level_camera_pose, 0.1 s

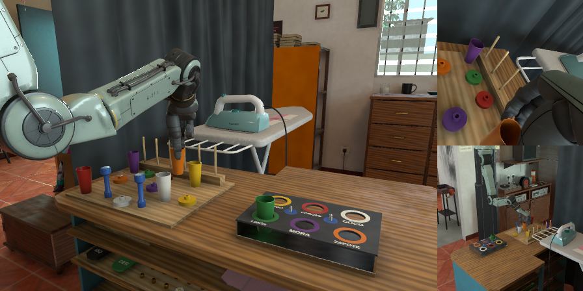R -120 216 838, 0 100 0, -13 0 99, 33, tips 20 29 149, 31 82 149, 8 80 150, -13 49 72. Base. Camera 349, 0 23 97, 100 1 0
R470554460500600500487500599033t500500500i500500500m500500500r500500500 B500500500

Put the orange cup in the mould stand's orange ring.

R477549453500600500498500600018t500505499i500498500m500496498r500501499
